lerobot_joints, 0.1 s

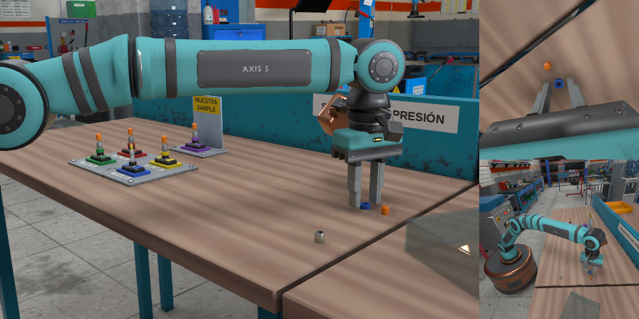R joints 12 45 46 0 89 -104, 1040 -213 18, 0 1 -100, -100 -3 0, 32. Camera 543 -873 296, 36 90 -25, 92 -38 -2
{"j1.pos": 12.4, "j2.pos": 44.6, "j3.pos": 46.2, "j4.pos": 0.3, "j5.pos": 89.0, "j6.pos": -104.1, "grip.pos": 29}

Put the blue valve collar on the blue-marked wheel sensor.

{"j1.pos": 12.4, "j2.pos": 44.6, "j3.pos": 46.5, "j4.pos": 0.3, "j5.pos": 88.6, "j6.pos": -104.1, "grip.pos": 29}
